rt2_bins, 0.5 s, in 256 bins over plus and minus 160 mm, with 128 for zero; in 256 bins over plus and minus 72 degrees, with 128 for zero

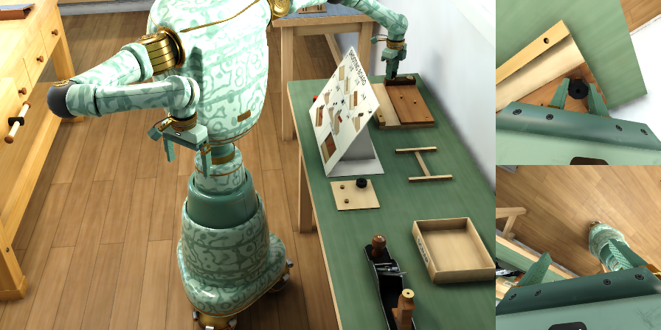R 329 -380 298, -1 0 -100, -99 -15 1, 110. L 237 742 72, 0 0 -100, -3 100 0, 35. Base. Camera 1286 -1091 1157, -58 56 -59, 72 70 -4

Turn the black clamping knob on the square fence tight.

0 128 128 128 128 128 128 0 129 128 128 129 128 89 255 128 128 128
